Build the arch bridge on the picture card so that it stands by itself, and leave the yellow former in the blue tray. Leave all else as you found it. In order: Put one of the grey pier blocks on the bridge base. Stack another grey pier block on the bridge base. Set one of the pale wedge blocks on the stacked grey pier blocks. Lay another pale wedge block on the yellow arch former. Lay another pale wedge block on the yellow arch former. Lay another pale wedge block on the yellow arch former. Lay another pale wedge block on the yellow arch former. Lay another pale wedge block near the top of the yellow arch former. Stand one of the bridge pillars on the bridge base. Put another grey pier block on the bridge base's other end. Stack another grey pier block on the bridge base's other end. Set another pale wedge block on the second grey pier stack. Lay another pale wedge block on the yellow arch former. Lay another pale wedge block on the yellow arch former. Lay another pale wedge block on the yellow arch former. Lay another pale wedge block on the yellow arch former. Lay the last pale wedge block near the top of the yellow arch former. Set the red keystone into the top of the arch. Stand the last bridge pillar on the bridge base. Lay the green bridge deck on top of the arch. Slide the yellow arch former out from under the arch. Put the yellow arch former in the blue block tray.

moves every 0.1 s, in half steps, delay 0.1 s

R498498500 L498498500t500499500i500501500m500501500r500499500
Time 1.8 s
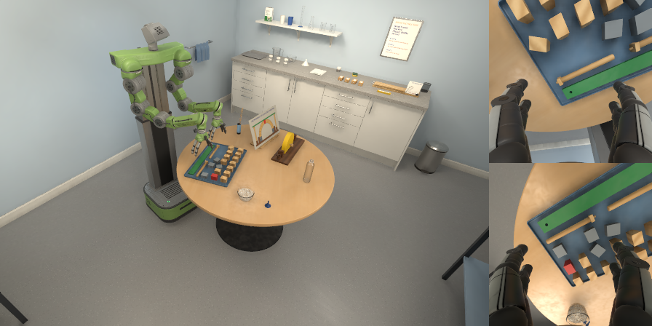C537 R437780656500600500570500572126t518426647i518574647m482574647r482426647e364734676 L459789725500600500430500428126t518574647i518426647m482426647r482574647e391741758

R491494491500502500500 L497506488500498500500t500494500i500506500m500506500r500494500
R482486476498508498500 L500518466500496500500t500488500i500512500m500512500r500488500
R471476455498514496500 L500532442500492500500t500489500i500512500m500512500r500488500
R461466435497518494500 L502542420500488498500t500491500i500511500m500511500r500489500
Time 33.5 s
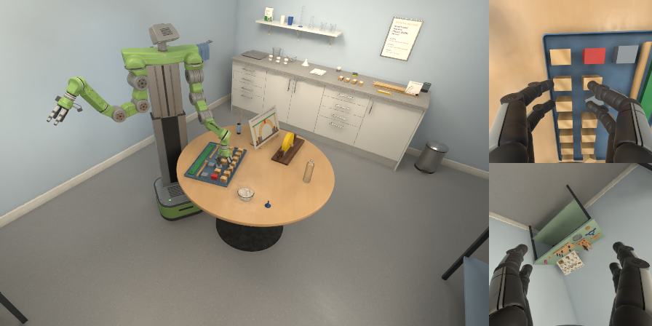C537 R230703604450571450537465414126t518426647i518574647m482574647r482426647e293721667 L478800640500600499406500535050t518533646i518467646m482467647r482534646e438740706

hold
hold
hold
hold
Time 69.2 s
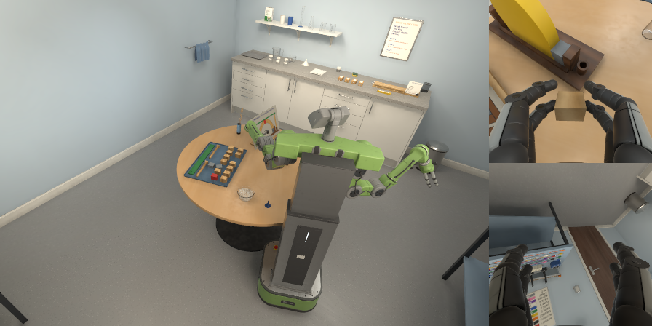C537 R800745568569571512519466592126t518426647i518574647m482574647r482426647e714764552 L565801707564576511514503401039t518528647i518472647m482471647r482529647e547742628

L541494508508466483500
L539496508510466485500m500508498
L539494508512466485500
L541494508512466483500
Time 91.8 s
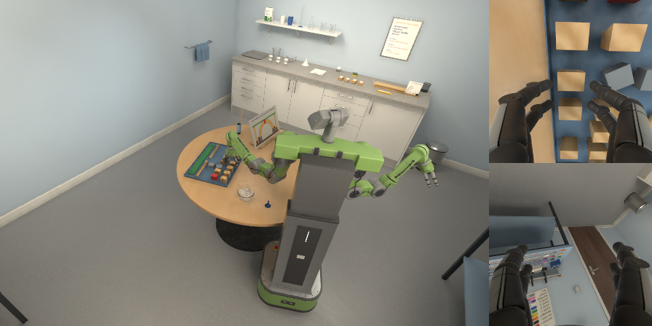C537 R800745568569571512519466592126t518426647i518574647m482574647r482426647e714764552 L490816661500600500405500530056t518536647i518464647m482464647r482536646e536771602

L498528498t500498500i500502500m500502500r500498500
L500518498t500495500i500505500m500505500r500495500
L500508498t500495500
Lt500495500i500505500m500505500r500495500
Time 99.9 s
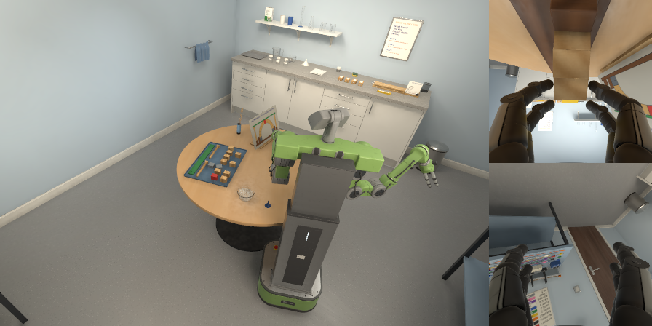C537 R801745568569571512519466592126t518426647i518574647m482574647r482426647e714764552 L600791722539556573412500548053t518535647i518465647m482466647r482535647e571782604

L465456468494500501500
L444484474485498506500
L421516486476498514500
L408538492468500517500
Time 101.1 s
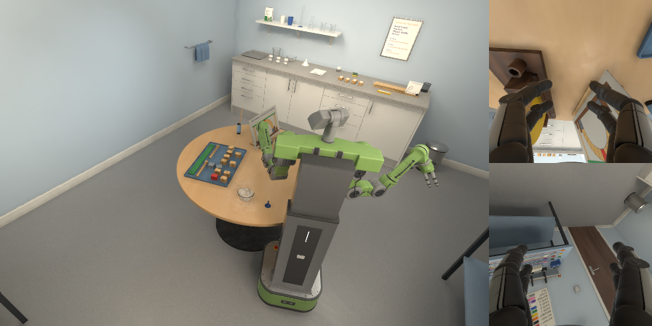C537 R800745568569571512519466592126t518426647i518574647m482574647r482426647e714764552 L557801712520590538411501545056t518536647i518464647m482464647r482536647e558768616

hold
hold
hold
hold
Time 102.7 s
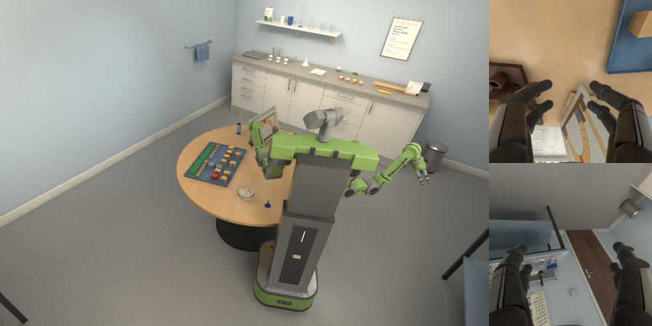C537 R788746577568571516515466593126t518426647i518574647m482574647r482426647e701764558 L536801710516592537408500540056t518536647i518464647m482464647r482536647e542767615

B493546529
B495533521
B497516510
hold
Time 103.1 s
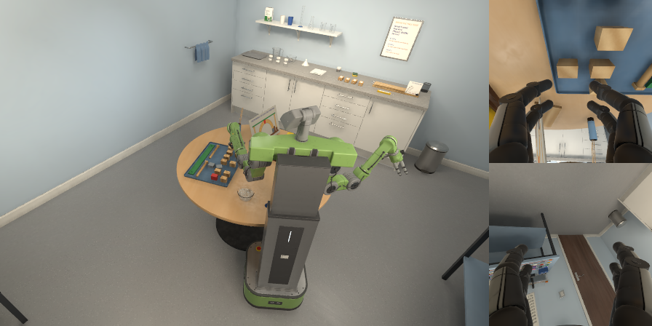C537 R761743592568570521506465594126t518426647i518574647m482574647r482426647e680764565 L499802702514591538405501532056t518536647i518464647m482464647r482536647e516767609

hold
hold
hold
hold
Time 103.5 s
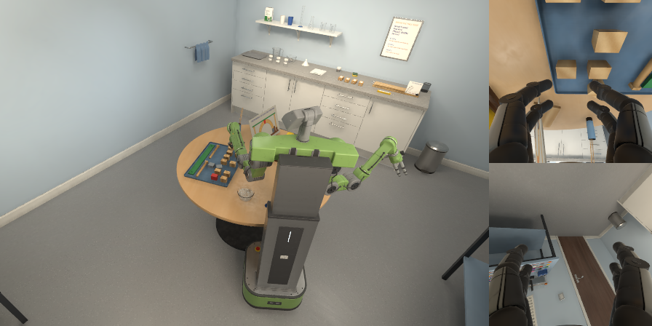C537 R763746592567571522507466594126t518426647i518574647m482574647r482426647e679764565 L500801702513592538405500532056t518536647i518464647m482464647r482536647e515767608

hold
hold
hold
hold
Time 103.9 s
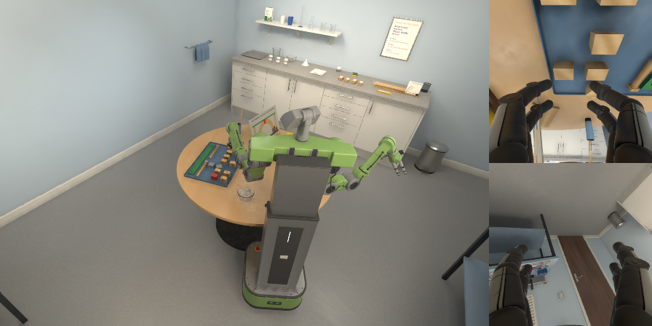C537 R761745592567571522506466594126t518426647i518574647m482574647r482426647e678764565 L499802702513591538405501532056t518536647i518464647m482464647r482536647e514767608

hold
L486506497496500502500
L473512493490500503500
L459518490485500504500
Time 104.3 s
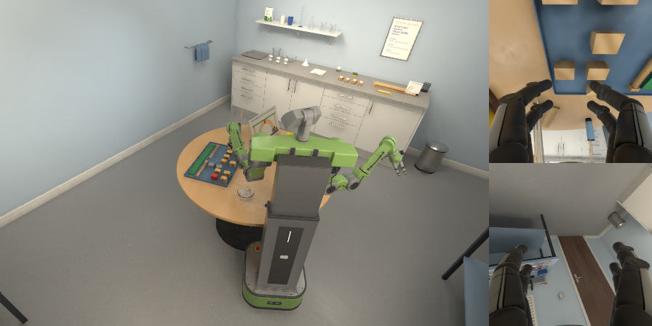C537 R762745592567571522506466594126t518426647i518574647m482574647r482426647e678764565 L498802702513592537405500532056t518536647i518464647m482464647r482536647e514767609

L449524489481500506500
L445526488479500508500
L449524489481498508500
L461520492485498506500
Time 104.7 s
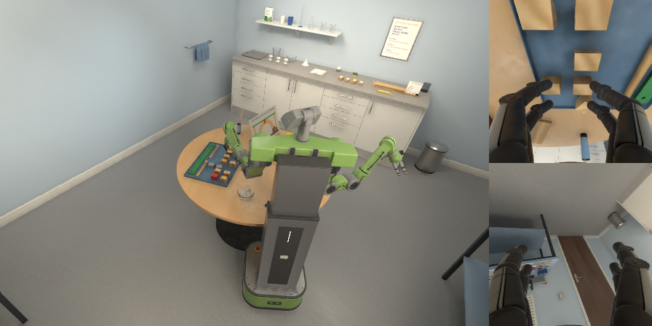C537 R762745592567571522506466594126t518426647i518574647m482574647r482426647e679764565 L488807700509597525405501532056t518536647i518464647m482464647r482536647e510762613

L471512493489500505500
L485504494
hold
hold
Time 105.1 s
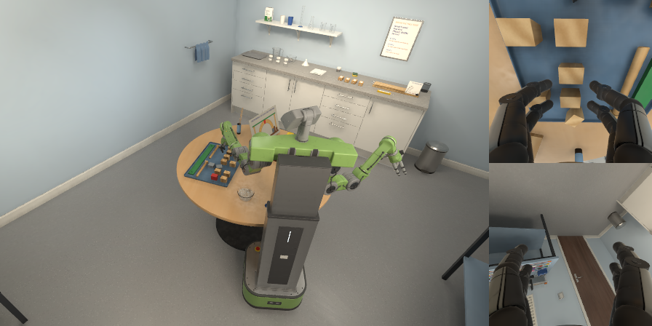C537 R762745592567571522506466594126t518426647i518574647m482574647r482426647e678764565 L482811698506598516405501531056t518536647i518464647m482464647r482536647e507758617

hold
L498514498500498500500
L498530498500498502500
L498538498500498502500
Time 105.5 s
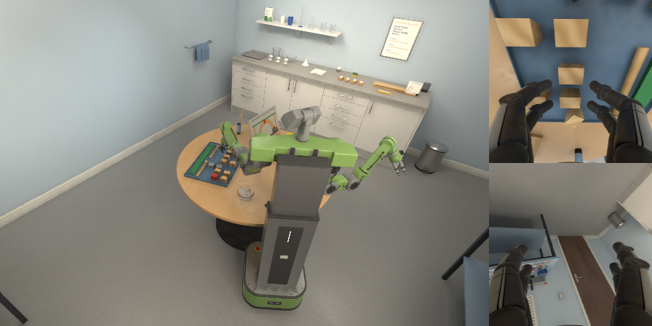C537 R762745592567571522506466594126t518426647i518574647m482574647r482426647e678764565 L482811698506598517405500531056t518536647i518464647m482464647r482536647e507759617

L500534498
L500530498
L498526498t500497500i500503500m500503500r500497500
L498518498t500495500i500505500m500505500r500495500
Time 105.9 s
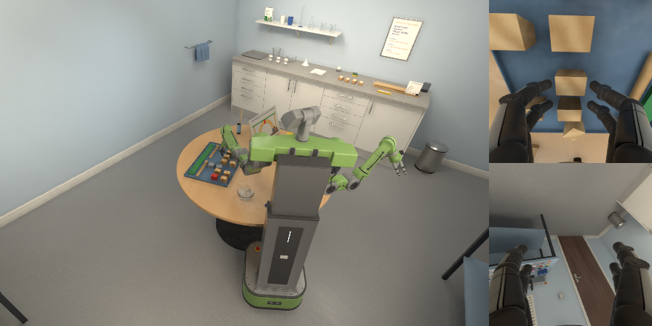C537 R762745592567571522506466594126t518426647i518574647m482574647r482426647e679764565 L482819698505599516405500530056t518536647i518464647m482464647r482536647e508762616

Lt500495500i500505500r500495500
L500500498t500495500i500505500m500505500r500495500
Lt500494500i500506500m500505500r500495500
Lm500505500r500495500
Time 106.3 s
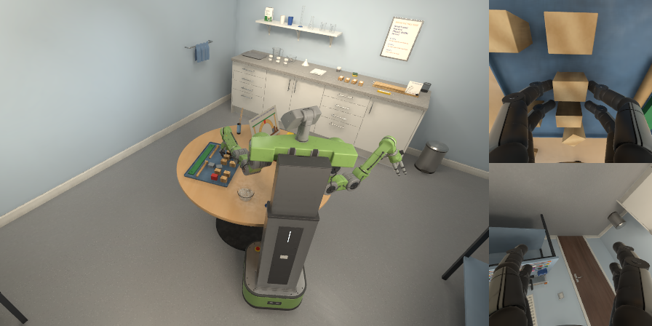C537 R762745592567571522506466594126t518426647i518574647m482574647r482426647e678764565 L481822698505599517405499530046t518531647i518469647m482468647r482532647e508763616

Lt500493498i500510497m500510498r500490498
Lt500482493i500527490m500525491r500475491
Lt500474490i500537484m500534485r500466485
L500496498t500481494i500528490m500518493r500482493
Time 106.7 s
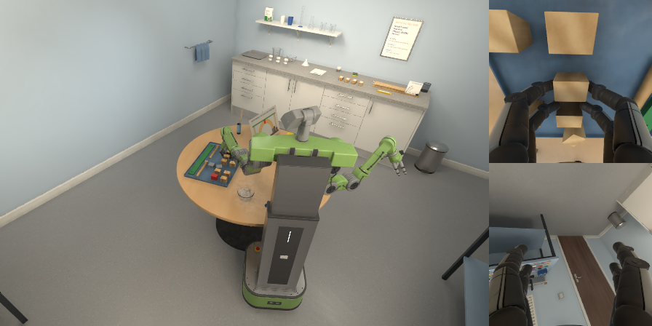C537 R762745592567571522506466594126t518426647i518574647m482574647r482426647e678764565 L482822698505599517405499530040t518528646i518472646m482480644r482520644e508763616

L500480498t500487496i500520494m500497502r500503502
L500460498t500491498i500514497m500490505r500510505
L500438500502500500500t500494499i500510498m500487505r500513505
L506424503504500498500t500496499i500508498m500487504r500512504
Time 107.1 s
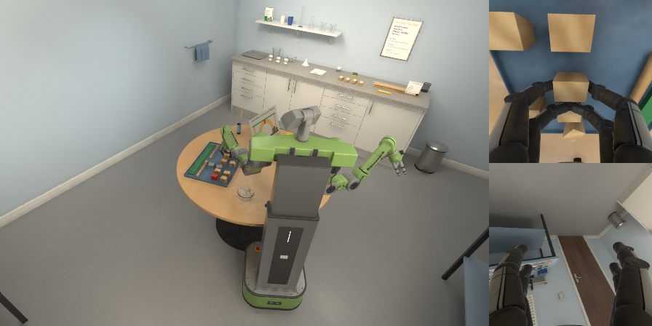C537 R762745592567571522506466594126t518426647i518574647m482574647r482426647e678764565 L482818698504599517405499530039t518528646i518472646m482490641r482509641e508761616

L515416514513498495500t500497499i500505499m500490502r500510502
L524414523521496492500t500497499i500504499m500492501r500508501
L531412531529496491500t500495499i500505499m500497501r500503501
L536408536533498489500t500491498i500511497m500505499r500495499
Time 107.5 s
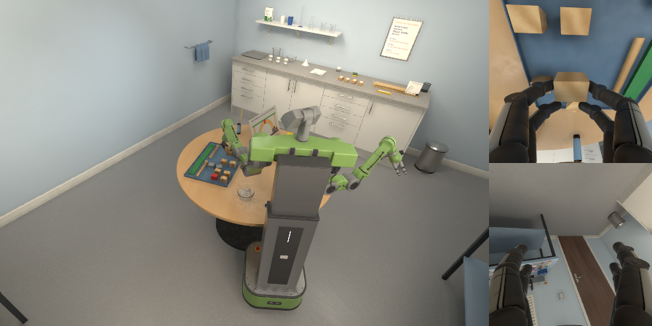C537 R762745592567571522506466594126t518426647i518574647m482574647r482426647e678764565 L485801701507596526404499528041t518529646i518472646m482477645r482522645e508758615

L538408536533498489500t500486496i500520494m500515496r500486496
L537410534531496489500t500482494i500526491m500520493r500480493
L533418532529496491500t500485495i500522493m500511496r500489496
L527432527525498493500t500486497i500519495m500502500r500498500
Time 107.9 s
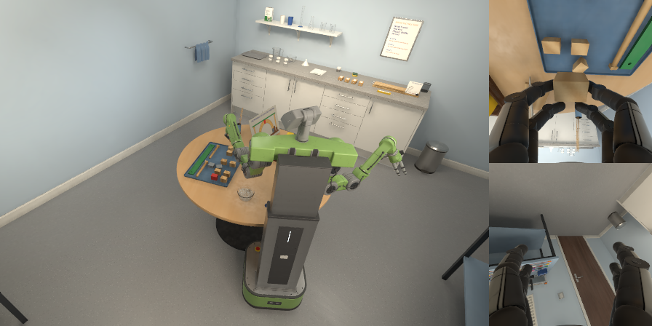C537 R762745592567571522506466594126t518426647i518574647m482574647r482426647e678764565 L493781710512587548403499526039t518528646i518472646m482488642r482512642e510757613

L520448520521498494500t500490498i500515497m500492504r500508504
L513464513515498496500t500492499i500512498m500490504r500510504
L505482507t500494498i500509498m500490503r500510503
L500494500502500498500t500495499i500508499m500492502r500508502
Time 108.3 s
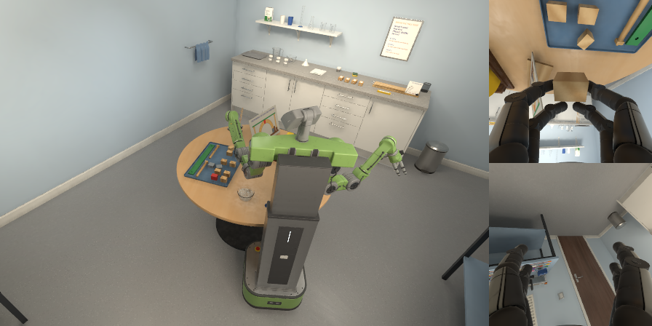C537 R762745592567571522506466594126t518426647i518574647m482574647r482426647e678764565 L498770715514578561403499524040t518528647i518472647m482486643r482513643e512756613

Li500507499m500493502r500506502
Lt500496499i500506499r500505501
Li500505499m500496501r500504501
L500498498 B500493493
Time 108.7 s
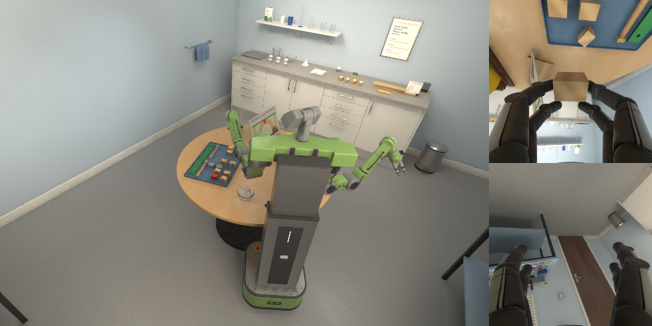C537 R762745592567571522506466594126t518426647i518574647m482574647r482426647e678764565 L498769716515578561403499524041t518528647i518471647m482478646r482522646e512756613

Li500506499m500499500r500501500 B499480481
Lt500493499i500509498m500503499r500497499 B497467468
Lt500492498i500512497m500506498r500494498 B496456458
Lt500491498i500513497 B495448451
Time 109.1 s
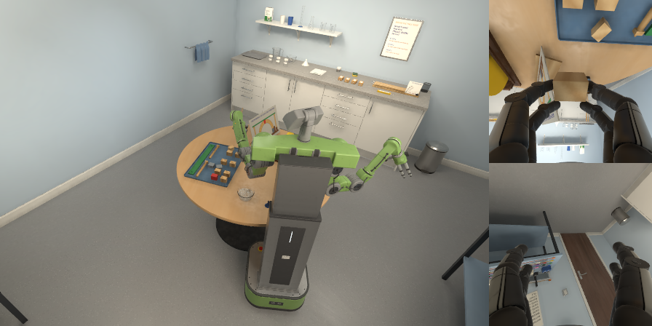C537 R770743583569570518511466593126t518426647i518574647m482574647r482426647e687764560 L512770719518578560404500529041t518528647i518471647m482476646r482523646e523756615

Lt500493499i500511498m500502500r500498500 B494445448
Lt500494499i500509498m500498501r500502501 B494447449
Lt500495499i500507499m500496501r500504501 B495452454
Lt500496499i500506499m500496501r500504501 B496461463
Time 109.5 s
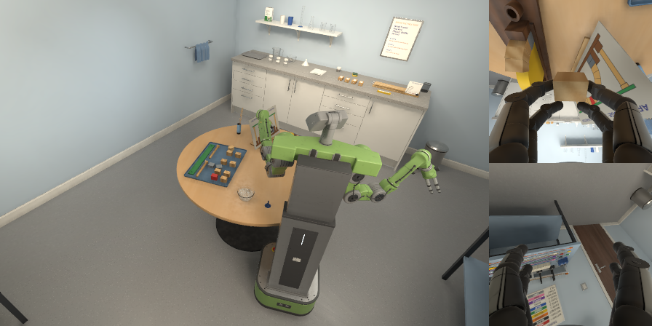C537 R800746550570571508525466591126t518426647i518574647m482574647r482426647e712764540 L566769723526578557410499543040t518528647i518471647m482480645r482519645e558756619

Lm500496501 B498474474
Lt500497499i500505499r500503501 B499488487
Lm500498500
Lr500502500
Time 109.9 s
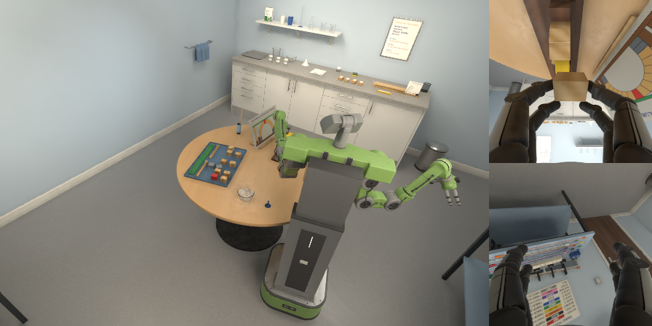C537 R813746530570571503532465588126t518426647i518574647m482574647r482426647e724764527 L594768721530578555413499550041t518528647i518471647m482476646r482523646e577756619

Lt500496499i500506499r500500499
Lt500494499i500509498m500504499r500496499
Lt500491498i500513497m500507498r500493498
Li500514496m500508498r500492498
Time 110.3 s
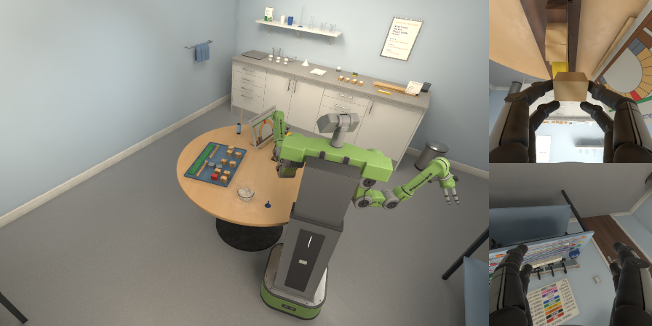C537 R811744531571571502532466588126t518426647i518574647m482574647r482426647e724764528 L591769722531578555413500550041t518528647i518471647m482476646r482524646e577756619

Lt500492498i500512497m500503499r500497499
Lt500494499i500509498m500499501r500502501
Lt500495499i500507499m500496502r500505502
Li500506499m500495502
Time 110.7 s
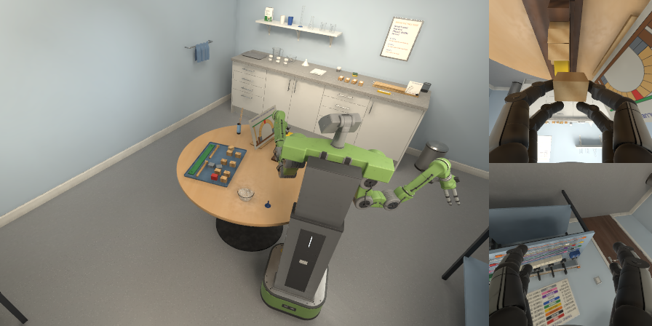C537 R812745531570571502532466588126t518426647i518574647m482574647r482426647e724764527 L592769722531578555413499550040t518528647i518472647m482481644r482518644e577756619

L504502500502500498500t500496499i500505499m500496501r500504501
L514510503509500495500m500497500
L525522509515498492500t500497499i500505499m500497500r500503500
L535532516519498488500
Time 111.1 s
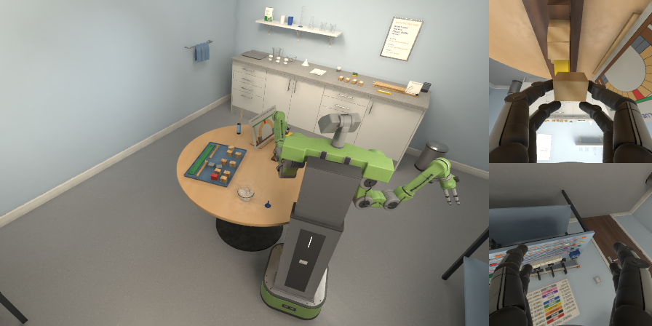C537 R812745531570571502532466588126t518426647i518574647m482574647r482426647e724764527 L594770723532576557413500550041t518528647i518471647m482477646r482523646e577758619

L536532518521498488500m500499500r500501500
L531528513519498490500t500494499i500509498m500504499r500497499
L521518508513498491500t500490498i500514497m500509498r500491498
L510508503507498495500t500489497i500515496m500510497r500490497
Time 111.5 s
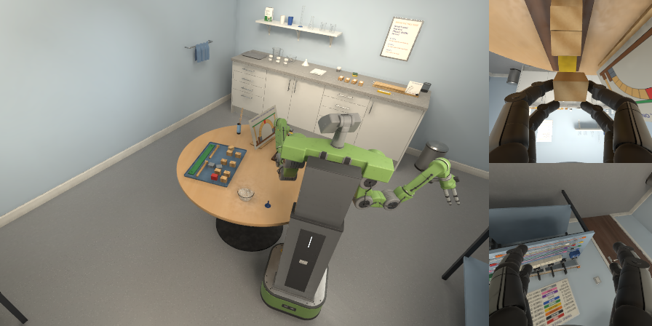C537 R812745531570571502532466588126t518426647i518574647m482574647r482426647e724764528 L601776727537565567412500548041t518528647i518471647m482475646r482524646e580767614

Lt500491498i500513497m500505499r500495499
Lt500493499i500510498m500498501r500501501
Lt500495499i500508498m500495502r500505502
L498504498t500496499i500506499m500494502r500506502
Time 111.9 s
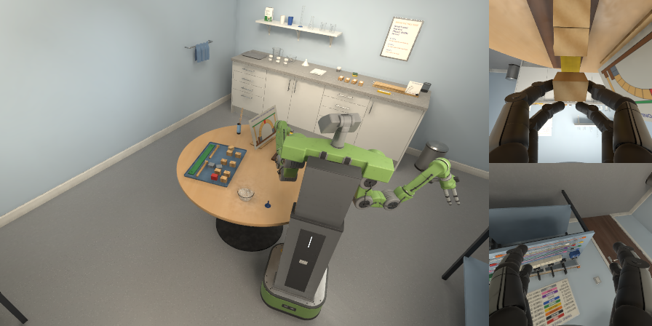C537 R812745531570571502532466588126t518426647i518574647m482574647r482426647e724764527 L603777727537562569412500548040t518528647i518471647m482483644r482517644e580769613

L498514498t500496499m500495501r500505501
L498524500498500502500i500505499m500496501r500504501
L500528500t500497499m500497500r500503500
L500524500498498500500
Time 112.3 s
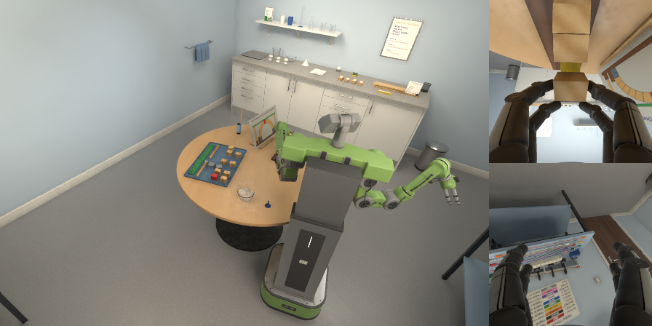C537 R812745531570571502532466588126t518426647i518574647m482574647r482426647e724764528 L602781727537563568412500548041t518528647i518471647m482477646r482523646e580770613

L498520498i500505499m500498500r500502500
L498514498t500495499i500506499m500501500r500499500
L498512498t500492498i500512497m500506498r500494498
L498508498t500490498i500515497m500509498r500491498
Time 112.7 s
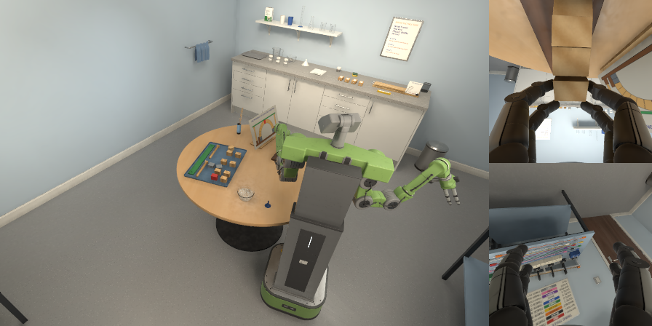C537 R812745531570571502532466588126t518426647i518574647m482574647r482426647e724764527 L603785727536564568412501547041t518528647i518471647m482475646r482525646e581771612

Lt500491498i500513497m500507499r500493499
Lt500493498i500510497m500501500r500499500
Lt500494499i500508498m500497501r500503501
Lt500495499i500507498m500495501r500505501
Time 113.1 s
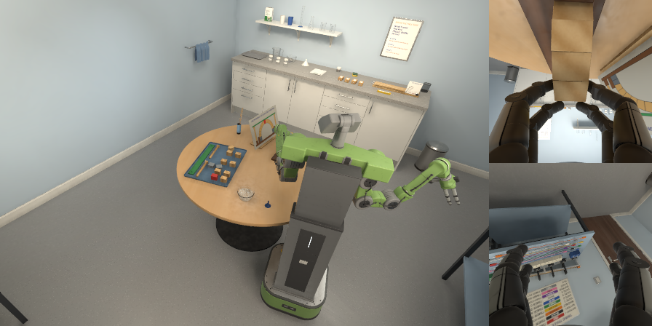C537 R812745531570571502532466588126t518426647i518574647m482574647r482426647e724764527 L603786727536563568412501547040t518528647i518472647m482483645r482517645e581772612

Lt500497499i500504499m500498500r500502500
Lt500499500i500501500m500502500r500498500
Lt500501500i500499500
Lt500501500i500499500m500501500r500499500
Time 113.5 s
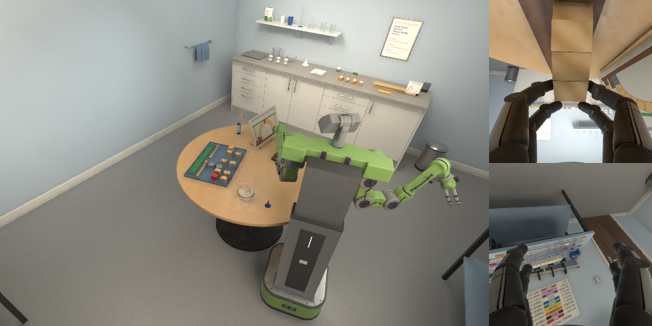C537 R812745531570571502532466588126t518426647i518574647m482574647r482426647e724764528 L603786727536564568412501547042t518528647i518471647m482479645r482520645e581772612

Lt500502500i500498500m500498500r500502500
Lt500503500i500498500m500497500r500503500
Lt500507500i500494500m500488501r500512501
Lt500504500i500496500m500488501r500513501
Li500498500m500489501r500511501
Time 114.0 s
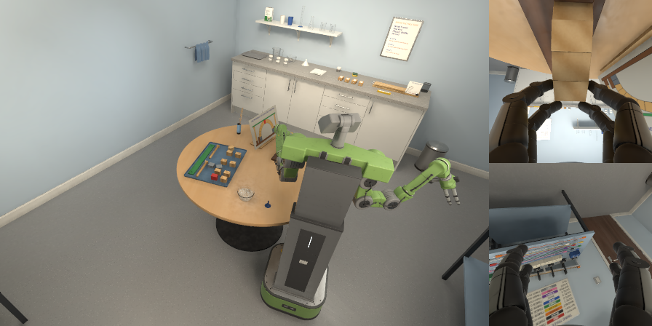C537 R812745531570571502532466588126t518426647i518574647m482574647r482426647e724764528 L603786727536564568412501547049t518533647i518468647m482477645r482522645e581772612

Lr500506501
Lm500497500r500503500
Lm500498500r500502500
hold
hold
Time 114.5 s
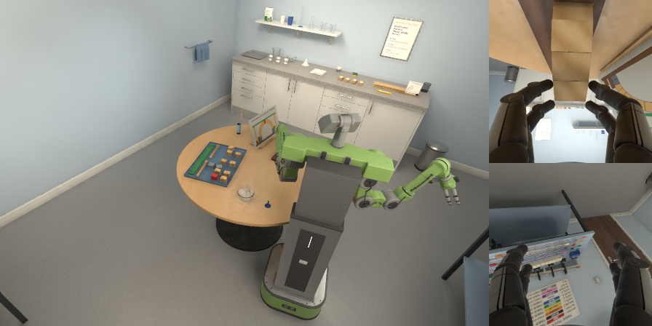C537 R812745531570571502532466588126t518426647i518574647m482574647r482426647e724764528 L603786727536564568412501547053t518535647i518465647m482466646r482534646e581772612

L493484491
L488468481t500499499i500502499m500501500r500499500
L479454472498500500500i500501499
L468454464496500502500t500499500i500501500
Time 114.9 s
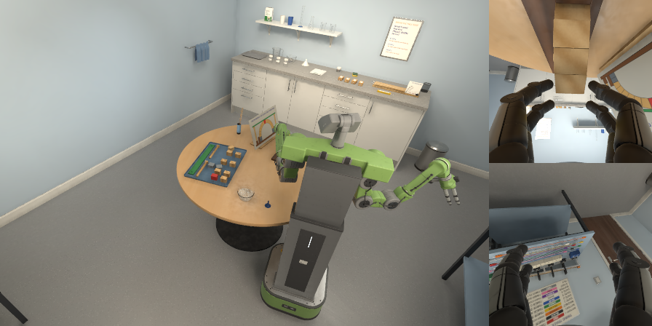C537 R812745531570571502532466588126t518426647i518574647m482574647r482426647e724764528 L601782725536564568412501547052t518534647i518466647m482466646r482534646e580772611

L442476462489498505500
L420504461483498506500
L408524460479496508500
L403528462477496510500
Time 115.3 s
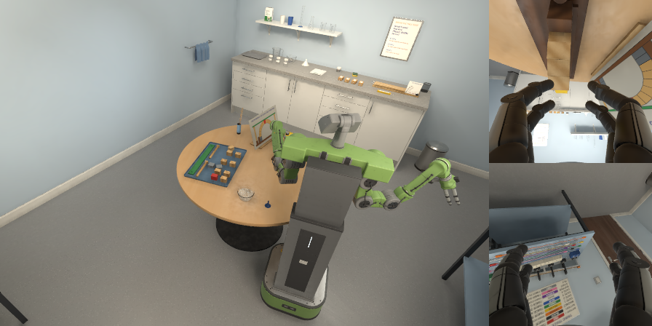C537 R812745530570571502532466588126t518426647i518574647m482574647r482426647e724764528 L588779716533570563411501545051t518534647i518466647m482467646r482533646e576770609

L402528461477496510500
L402528459477496510500
L402530459477496510500
L402528459479496510500
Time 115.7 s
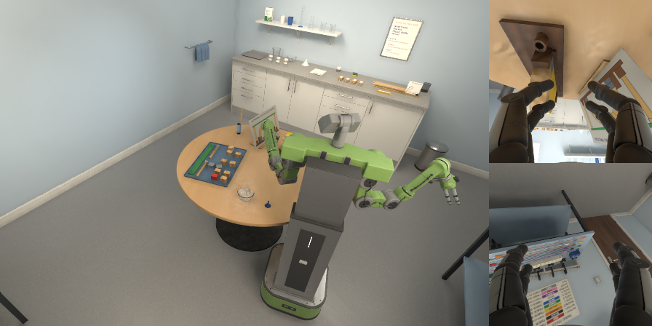C537 R812745531570571502532466588126t518426647i518574647m482574647r482426647e724764528 L568786708526582552409502542051t518534647i518467647m482467646r482533646e569768608

L403528462479496510500
L403530462477496510500
L404530460477494510500
L404528460479494512500
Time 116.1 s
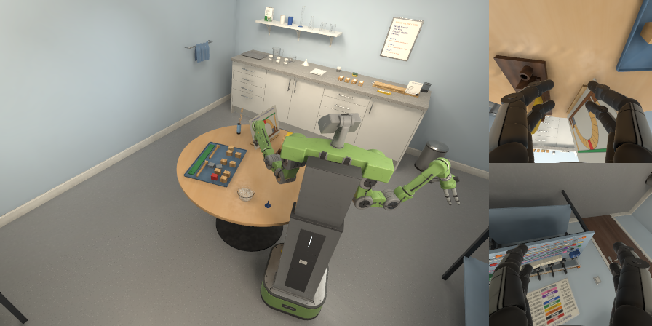C537 R812745531570571502532466588126t518426647i518574647m482574647r482426647e724764528 L547793699519590539408503539051t518534647i518467647m482467646r482533646e562765608

L405528462479496512500
L405528462479496510500
L406528460479494510500
L404528460479494510500
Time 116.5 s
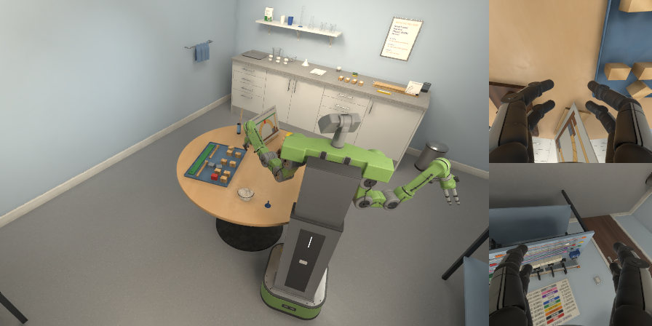C537 R812745531570571502532466588126t518426647i518574647m482574647r482426647e724764528 L527799691512596525407502535051t518534647i518467647m482467646r482533646e555761609

L404528460479496512500
L405528462479496512500
L413526465481494510500
L423522468483494508500
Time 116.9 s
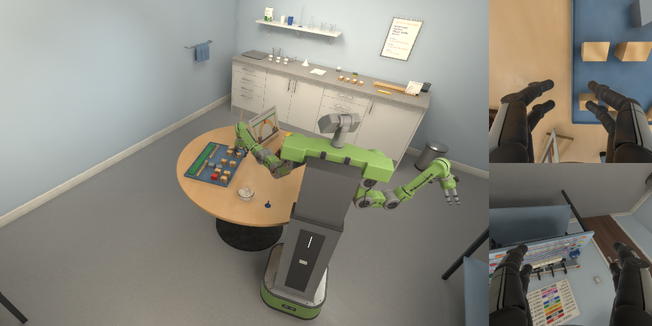C537 R812745531570571502532465588126t518426647i518574647m482574647r482426647e724764528 L506806682505599509405502532051t518534647i518467647m482467646r482533646e546757612

L440518474487496509500
L460512482491498507500
L479504490
hold
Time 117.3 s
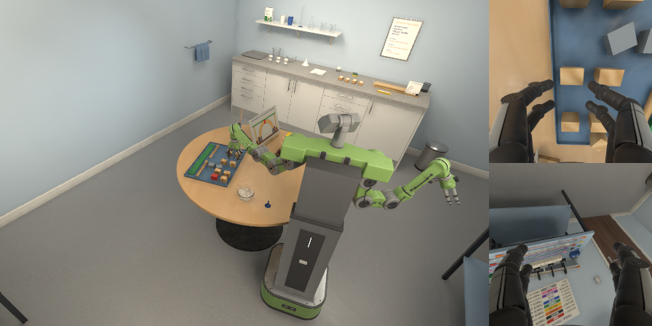C537 R812745531571571502532466588126t518426647i518574647m482574647r482426647e724764528 L495809677501600500405500530051t518534647i518467647m482467646r482533646e540754614

hold
hold
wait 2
L502500500
hold
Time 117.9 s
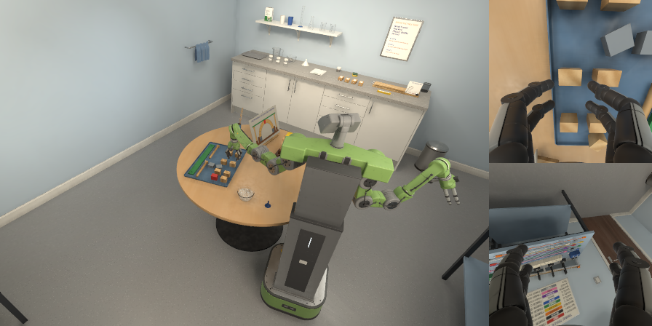C537 R812745531570571502532466588126t518426647i518574647m482574647r482426647e724764528 L495809677500600500404500530051t518534647i518467647m482467646r482533646e540754614

L502498498
hold
hold
L500516496
L502532496
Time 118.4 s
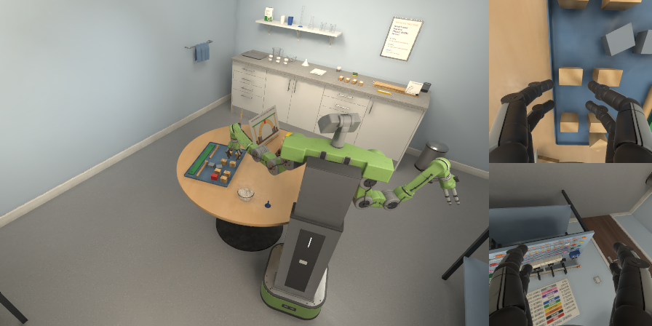C537 R812745531570571502532466588126t518426647i518574647m482574647r482426647e724764528 L495809677500600500404500530051t518534647i518467647m482467646r482533646e540754614

L502538496498502500500
L500532498
L500530498
L500526498t500497500i500503500m500502500r500498500
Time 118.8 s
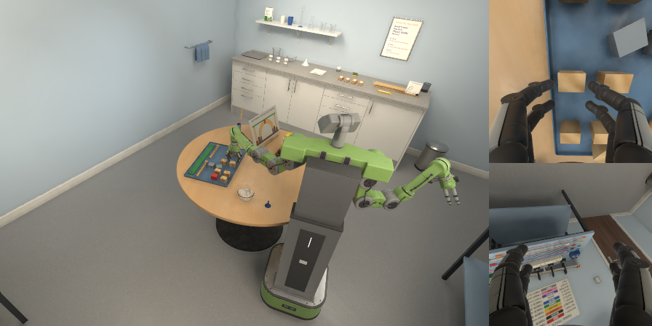C537 R812745531570571502532466588126t518426647i518574647m482574647r482426647e724764528 L495816677500600499405500530051t518534647i518467647m482467646r482533646e540757614

L500514498t500495500i500505500m500505500r500495500
L500506498t500495500i500505500
Lt500495500i500505500m500505500r500495500
Lt500493499i500509498m500508499r500492499
